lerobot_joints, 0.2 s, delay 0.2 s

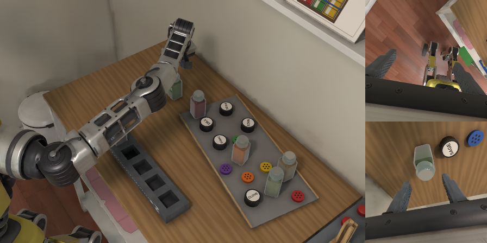R joints 101 32 -106 36 -64 81 -49, 634 -320 951, 17 21 -96, -78 62 0, 60. L joints -13 139 42 98 141 -99 37, 348 249 1169, 0 0 -100, 0 -100 0, 110. Torso joints 339. Base. Camera -479 -719 1973, 64 21 -74, 31 -95 0
{"right_j1.pos": 101.3, "right_j2.pos": 31.5, "right_j3.pos": -106.4, "right_j4.pos": 35.9, "right_j5.pos": -64.1, "right_j6.pos": 81.1, "right_j7.pos": -48.9, "right_grip.pos": 55, "left_j1.pos": -12.6, "left_j2.pos": 138.7, "left_j3.pos": 42.1, "left_j4.pos": 98.4, "left_j5.pos": 140.8, "left_j6.pos": -99.2, "left_j7.pos": 37.2, "left_grip.pos": 100, "t1.pos": 338.8, "forward.pos": 0.0, "left.pos": 0.0, "turn_left.pos": 0.0}

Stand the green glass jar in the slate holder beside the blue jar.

{"right_j1.pos": 95.6, "right_j2.pos": 33.0, "right_j3.pos": -106.1, "right_j4.pos": 38.6, "right_j5.pos": -64.8, "right_j6.pos": 75.1, "right_j7.pos": -49.5, "right_grip.pos": 55, "left_j1.pos": -12.6, "left_j2.pos": 138.7, "left_j3.pos": 42.1, "left_j4.pos": 98.4, "left_j5.pos": 140.8, "left_j6.pos": -99.2, "left_j7.pos": 37.2, "left_grip.pos": 100, "t1.pos": 338.8, "forward.pos": 0.0, "left.pos": 0.0, "turn_left.pos": 0.0}
